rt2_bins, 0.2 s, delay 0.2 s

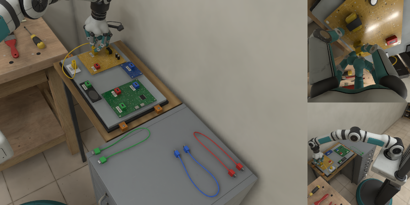R 685 304 73, -19 10 -98, -98 6 19, 55, tips 0 -66 147, 17 0 147, -9 -15 108, 14 -19 85, -14 -3 146. Base. Camera 124 -575 853, 50 44 -74, 71 -70 6

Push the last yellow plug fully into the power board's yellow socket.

0 129 128 127 119 106 128 164 128 128 128 128 128 128 128 128 128 128 128 128 128 128 128 128 128 128
